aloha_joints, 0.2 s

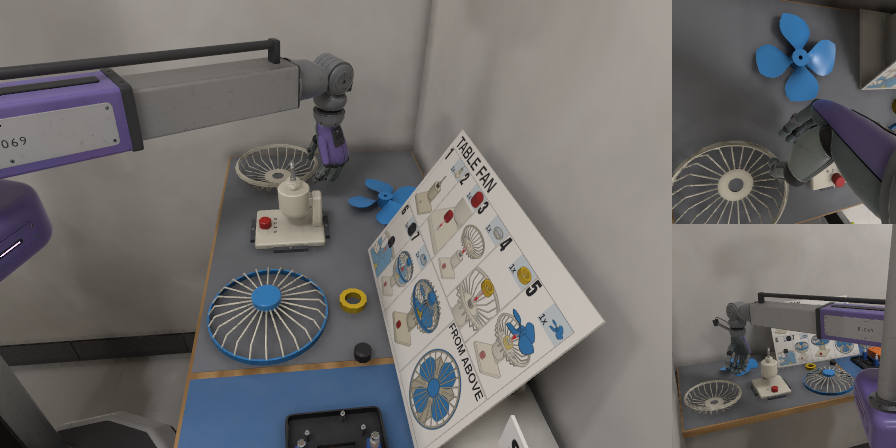R joints -54 86 262 5 -87 75, 441 634 80, -62 24 -74, 69 -27 -67, 34, tips 15 23 122, 21 72 123, 4 72 123, -12 72 120, -28 75 108. Torso joints 709. Camera 717 -220 596, -21 77 -61, 96 27 1
[-0.945, 1.498, 0.262, 0.084, -1.520, 1.311, 0.37, 0.015, 0.023, 0.122, 0.021, 0.072, 0.123, 0.004, 0.072, 0.123, -0.012, 0.072, 0.120, -0.028, 0.075, 0.108, 0.709]

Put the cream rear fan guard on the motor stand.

[-0.964, 1.481, 0.271, 0.083, -1.508, 1.268, 0.37, 0.015, 0.023, 0.122, 0.021, 0.072, 0.123, 0.004, 0.072, 0.123, -0.013, 0.072, 0.119, -0.028, 0.075, 0.108, 0.709]
